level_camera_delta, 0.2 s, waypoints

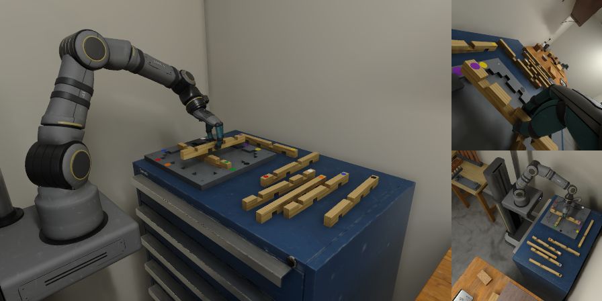R -43 332 912, 6 100 -5, 71 -8 -70, 10, tips 13 26 106, 18 50 107, 3 49 106. Base. Camera 390, -1 36 93, 100 3 0

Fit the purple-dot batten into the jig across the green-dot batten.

R497506498499503501490t500522493i499491497m501490495 B500500500
